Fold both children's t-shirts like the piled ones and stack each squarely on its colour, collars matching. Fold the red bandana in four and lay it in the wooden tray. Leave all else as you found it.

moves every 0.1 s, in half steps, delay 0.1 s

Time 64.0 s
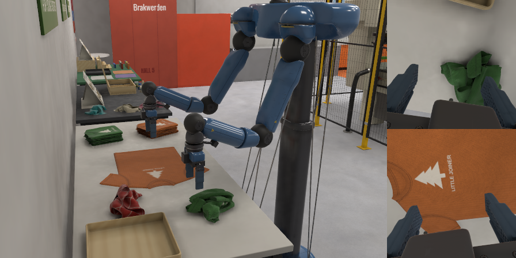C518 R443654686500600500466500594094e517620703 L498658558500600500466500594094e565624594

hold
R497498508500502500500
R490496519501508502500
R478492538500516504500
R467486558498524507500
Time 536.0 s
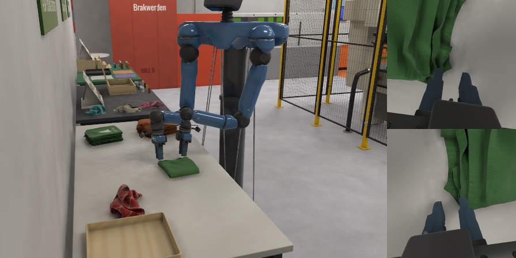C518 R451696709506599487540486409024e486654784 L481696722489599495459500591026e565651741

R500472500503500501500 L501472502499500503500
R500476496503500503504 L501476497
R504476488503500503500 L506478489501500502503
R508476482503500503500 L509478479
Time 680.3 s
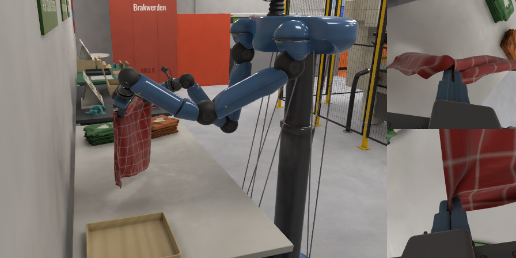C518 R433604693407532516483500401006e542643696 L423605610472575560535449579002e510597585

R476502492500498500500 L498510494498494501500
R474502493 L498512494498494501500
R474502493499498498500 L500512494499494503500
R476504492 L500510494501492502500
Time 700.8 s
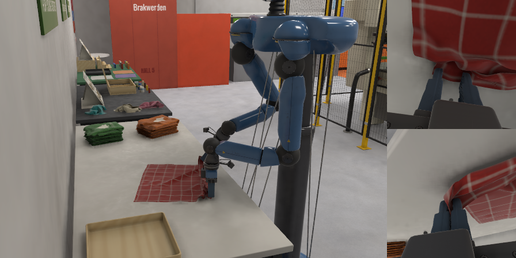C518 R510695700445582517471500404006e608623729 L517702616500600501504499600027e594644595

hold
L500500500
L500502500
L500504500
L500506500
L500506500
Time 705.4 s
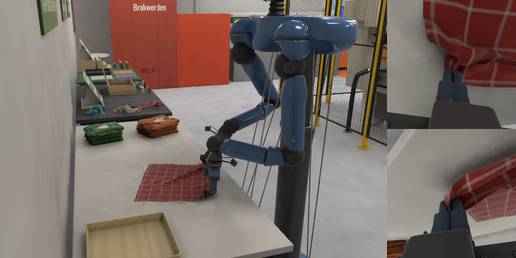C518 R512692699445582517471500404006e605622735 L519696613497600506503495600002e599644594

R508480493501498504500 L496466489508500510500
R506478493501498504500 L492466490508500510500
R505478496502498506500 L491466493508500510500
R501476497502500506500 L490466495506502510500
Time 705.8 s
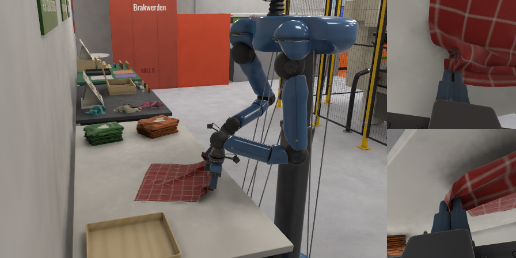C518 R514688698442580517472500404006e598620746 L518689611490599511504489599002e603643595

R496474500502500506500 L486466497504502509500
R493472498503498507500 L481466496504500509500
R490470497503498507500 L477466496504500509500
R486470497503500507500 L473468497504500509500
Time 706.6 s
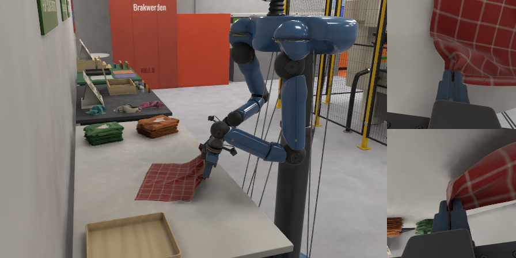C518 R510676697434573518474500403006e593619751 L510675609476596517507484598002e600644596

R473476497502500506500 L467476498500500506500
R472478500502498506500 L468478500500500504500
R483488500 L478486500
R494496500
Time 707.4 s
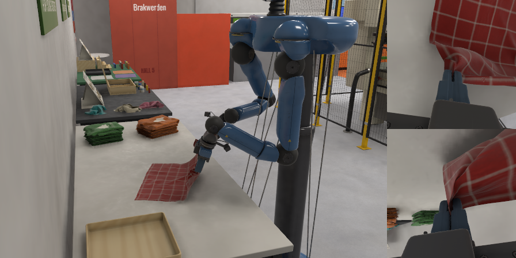C518 R504670696431570518475500403006e599621743 L502669609471594518508483598002e592644596

hold
hold
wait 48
R498498501 L496496500501502502500
R494498502 L488494502
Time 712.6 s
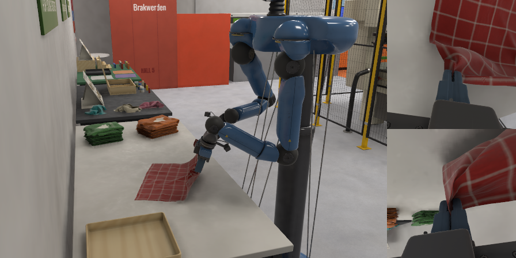C518 R504670696431570518475500403006e599621743 L502669609471594518508483598002e592644596

R488498502 L477492502499502503500
R482498503 L469488503500504504500
R477496502 L465488505501506504500
R475496503498502501500 L463490504501506504500
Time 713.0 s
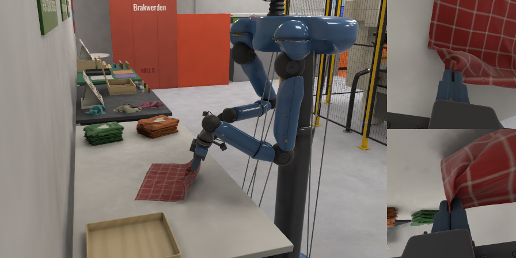C518 R501670697431570518475500403006e603622738 L496667610469593519511484598002e588644596

R471498503 L461492504500504504500
R469500503 L461496504500502504500
R467500504 L459498505501502504500
R464502506 L459500505501502504500
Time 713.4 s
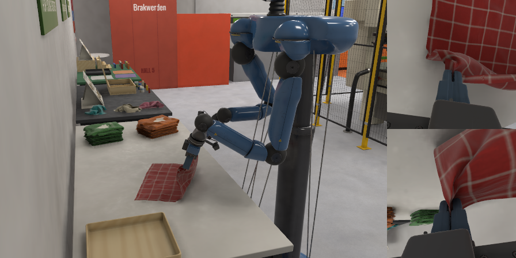C518 R494670698431570518474499403006e605626727 L488666611468592520515484598002e581644596

R461502504 L458502503500500504500
R458502503 L458504503
R458504503 L461504504501500504500
R460506502 L461504504
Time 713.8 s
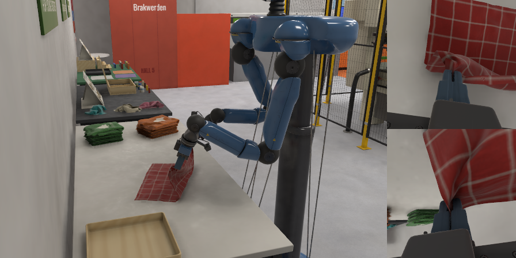C518 R485670698431570518474499403006e602631717 L478666612465592520515484598002e574643597

R463508504 L461506504500500504500
R463508504 L463510504
R465512503499500498500 L463514504
R465514503 L465516503501500502500
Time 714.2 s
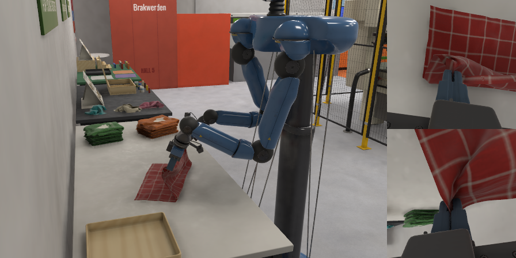C518 R477672699431570518474499403006e595635710 L470668612464591521516484598002e568642597

R465518503499500498500 L465518503501500504500
R467520502499500496500 L465522503
R467518502 L465524503499500503500
R465520503499500498500 L467524504499500503500
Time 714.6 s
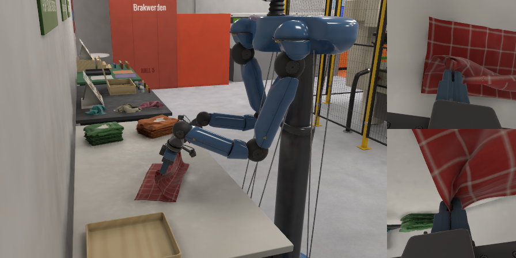C518 R469676700432572517474499403006e588639706 L462673613462590521516484597002e562640597

R465524503500500496500 L465526505501500504500
R465526503 L465528503
R465528503499500496500 L465530503
R465528503498500494500 L467534502499500503500
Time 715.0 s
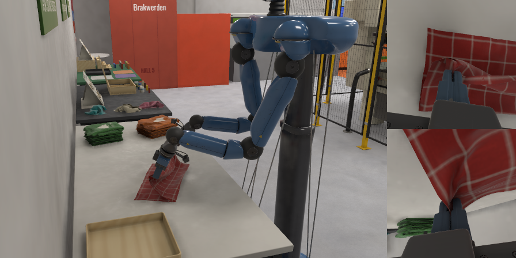C518 R461682700434573517474500403006e580641703 L454679614461590521516484597002e557638598

R467530504 L468536501
R469532503499500496500 L471536503
R473532502498500494500 L471536503
R475530501498500494500 L475536503
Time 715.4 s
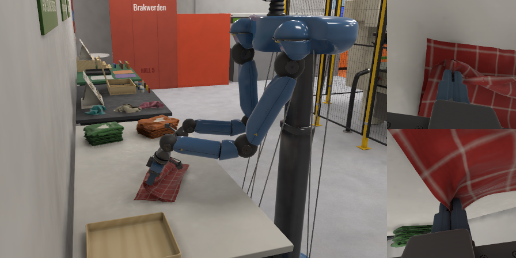C518 R454689701437576516474499403006e571643701 L447687615460589521516485597002e551636598

R481524501499500496500 L482526503
R490514502 L489516500
R496506501 L496506500
hold
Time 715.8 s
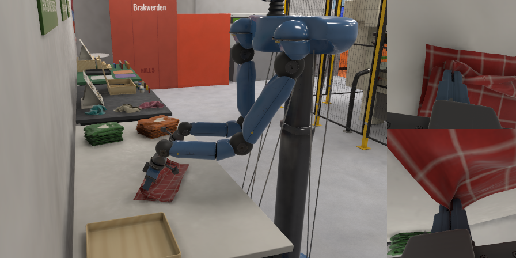C518 R450694701439577516474499403006e566644700 L443693615460589521516485597002e547634598

hold
hold
hold
hold
R506492498 L504496499
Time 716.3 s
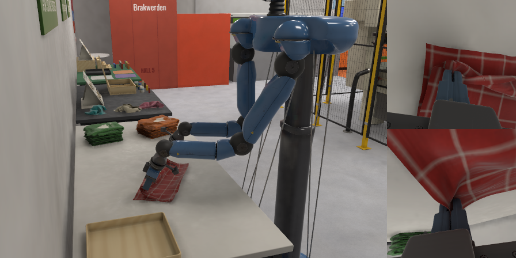C518 R450694701439577516474499403006e566644700 L443693615460589521516485597002e547634598

R512484498 L508488499501500497500
R521474498503500501500 L518476497500500496500
R526466496503500503500 L525468497499502492500
R533462496501500504500 L530464495499502492500
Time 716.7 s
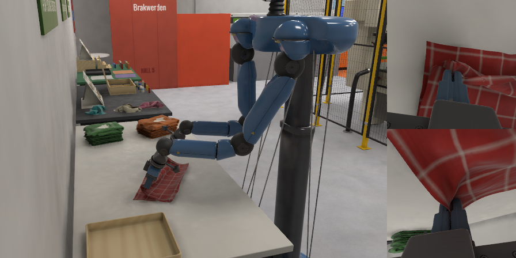C518 R453691701438577516474500403006e568644701 L445690615461590521516484597002e548634598

R535460495501500504500 L535462495499502492500
R536462494501500504500 L539464496501502491500
R537462496501500504500 L539462496501500491500
R539462496502500506500 L543460494499500492500
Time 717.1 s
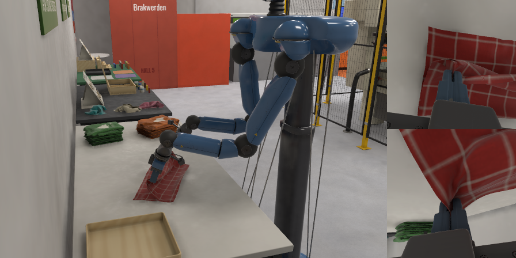C518 R460682700436575517474500403006e577642703 L453682613467592521516483597002e552636598

R539462496502500506500 L547460495499500492500
R541466495501500504500 L552462495499500492500
R542470497501500504500 L554466494500502494500
R544476496501500504500 L554472494500502494500
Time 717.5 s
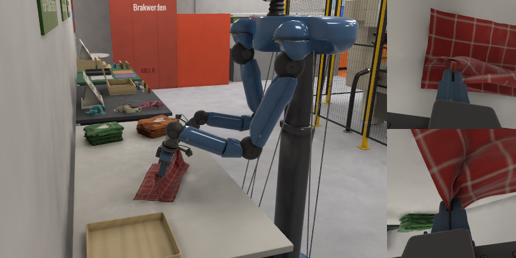C518 R469674699434572518474501403006e586640706 L463673612473594520515483597002e557638597

R545482495 L558480495500500494500
R547486495501500502500 L560484494
R549488494 L560488494499500496500
R551492493 L562492493500500496500
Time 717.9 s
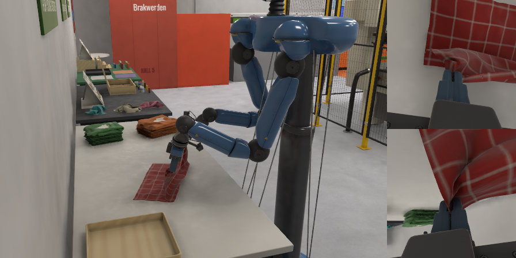C518 R479670698432571519474501403006e595635711 L476668611476595520515483597002e565641597

R550498496 L562496493500500494500
R548506496499500498500 L559506492500500494500
R549514494498500494500 L557516493499500492500
R547522495497500493500 L555526494499500492500
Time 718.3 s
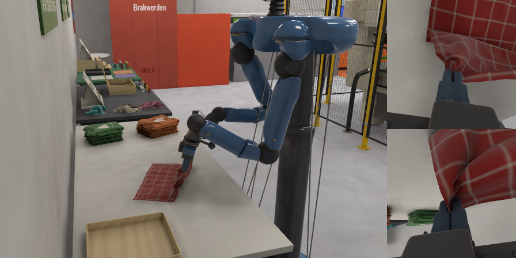C518 R490669697432571519474501403006e602630721 L489668609479596520514483597002e575643596

R544528496498500494500 L552530495500502494500
R533524496499500496500 L539526496500502494500
R521516498500500496500 L523518498
R503508501 L506510500
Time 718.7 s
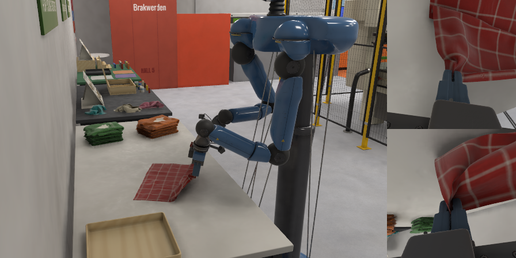C518 R499674696435574518474500403006e603626731 L500674608484597520514482597002e584644596

R487502501500500500500 L492502501
R475498501 L477498502
R465494503501500502500 L469496503499500498500
R458496503501500502500 L465496503
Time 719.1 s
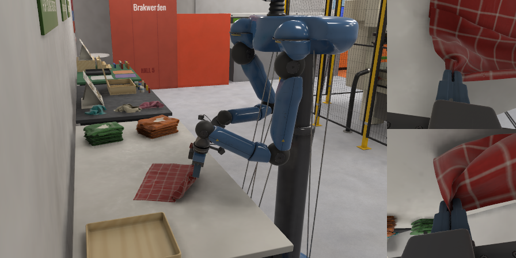C518 R497675696436574518474501403006e603627727 L499675609485597520514483597002e583644596

R456498504501500504500 L463498504
R457498506 L461500504499500498500
R457498506501500502500 L462500506
R456502504 L464502506
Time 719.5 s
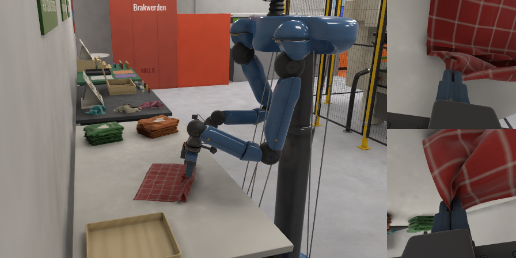C518 R488675697434573518474501403006e600632718 L491674609487597519514483598002e574643597

R459504505 L463504504501500497500
R461506504 L460506502
R461510504499500498500 L458510503499500498500
R459510505 L461512504499500498500
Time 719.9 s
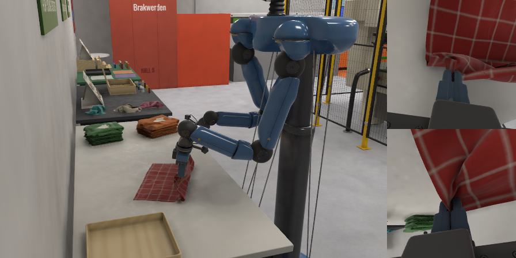C518 R479676698434573518474501403006e594636711 L482675610488597519513482598002e566641597

R459512505 L464514506
R463514504499500498500 L464514506499500498500
R465514503 L465516503
R465516503499500498500 L465516503499500498500
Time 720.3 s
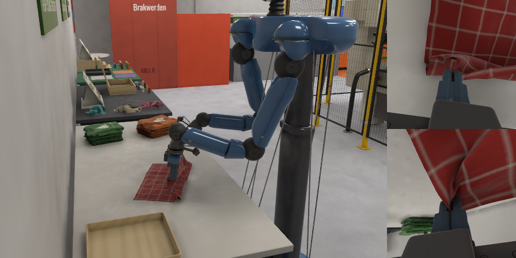C518 R470679699435574518474501403006e586639706 L474679611490598519513483598002e558639597

R465520505499500498500 L465520505
R465522505499500498500 L465522505499500498500
R465524505499500498500 L467522504501500497500
R467524504499500496500 L469522503501498497500
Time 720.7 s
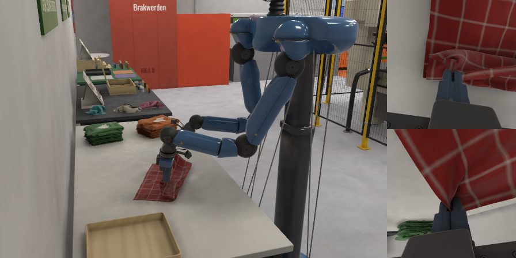C518 R462683700436575518474501403006e578642703 L466683612492598518513483598002e550635598

R469524503 L471524503499498498500
R471524503499500496500 L475526503499500498500
R473526502 L475526503
R475528503499500498500 L477526502
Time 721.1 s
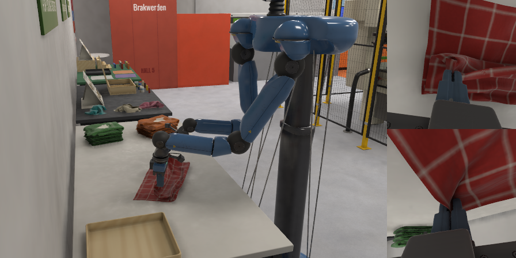C518 R455689700438577517474500403006e571643701 L460689613494598518512482598002e543632598

R477526502499500496500 L481524501500500500500
R484520502 L485518501
R490512502 L492512501499500498500
R496504501
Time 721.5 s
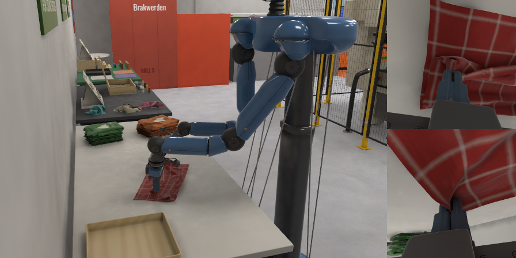C518 R450694701440578516474500403006e565644700 L455694613495598519512482598002e538629599

L500500500
R500498500
hold
hold
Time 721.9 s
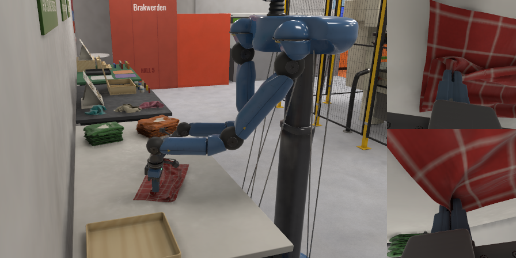C518 R449695701440578516474500403006e564644700 L455695613495598518512482598002e537628599

R497502499 L498502501
R496506500 L496504500
R494510500501500497500 L492506501
R492514501 L489510500499500498500
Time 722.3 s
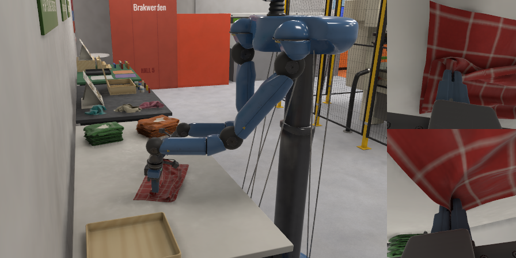C518 R449696701440578516474500403006e564644700 L454696613495598518512482598002e536627599

R491514499499500498500 L488512502
R489514500 L490512502499500498500
R492510501499500498500 L492508501499500498500
R496506501 L496506500499500498500
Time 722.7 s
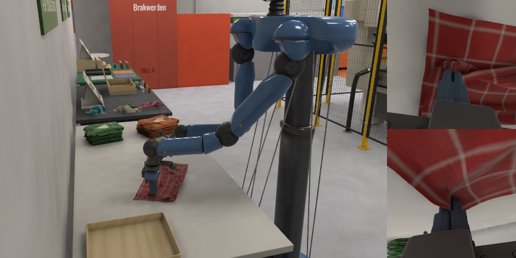C518 R446699701441579516474501403006e560644700 L452698614497598518511483598002e532624599

R498504501499500498500
hold
hold
hold
L500498500500500500512
